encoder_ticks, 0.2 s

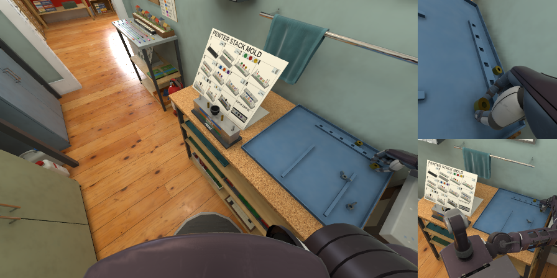R joints 131 110 -131 71 97 -52 -33, 315 -631 26, 0 0 -100, 99 -14 0, 7, tips 13 25 104, 13 53 105, 6 36 55, -8 34 50, -17 34 45. Torso joints 597. Base. Camera 122 -7 507, 57 -2 -82, -3 -100 0
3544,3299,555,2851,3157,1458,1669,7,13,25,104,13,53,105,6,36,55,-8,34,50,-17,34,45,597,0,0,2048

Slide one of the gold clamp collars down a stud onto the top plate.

3500,3326,630,2983,3067,1430,1798,0,15,39,100,15,40,100,6,36,54,-8,34,48,-17,34,43,598,0,0,2048
